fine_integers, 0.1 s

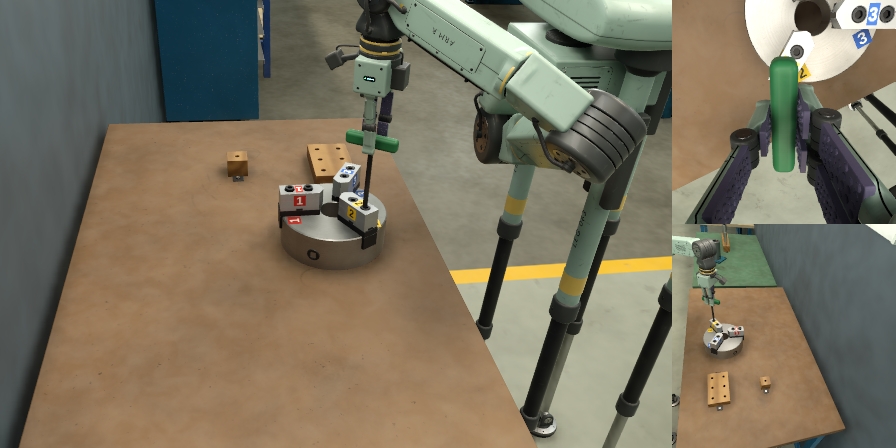R 504 73 1068, 0 0 -100, -51 -86 0, 17. Base. Camera 745 1013 1544, -16 -82 -55, -99 16 5
50425,7261,106771,-30274,8303,1,1701,0,0,0

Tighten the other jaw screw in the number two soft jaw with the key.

50389,7144,106872,-31394,428,10,4,-12,-6,0
